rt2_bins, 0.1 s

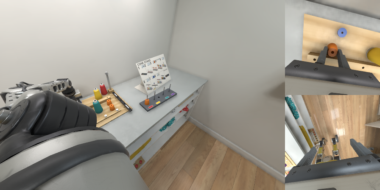R 374 -152 392, 0 0 -100, 0 -100 0, 110. L 59 788 46, 1 17 -99, 100 -2 0, 32. Base. Head 49 38. Camera 96 66 553, 51 60 -62, 76 -65 0

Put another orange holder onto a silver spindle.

0 128 128 128 128 128 128 0 128 128 128 127 127 128 203 128 128 128 128 128
